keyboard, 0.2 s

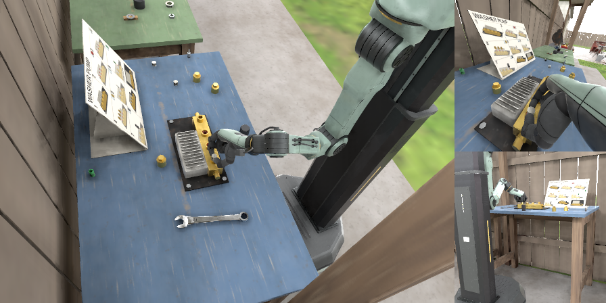R 51 908 644, -45 88 -16, -43 -6 90, 5, tips 22 38 128, 24 70 130, 8 54 76, -14 51 68. Base. Camera 1817, 9 80 60, 99 -11 0

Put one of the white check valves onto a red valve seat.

> x5 thumb 0 -3 1 index 0 2 2
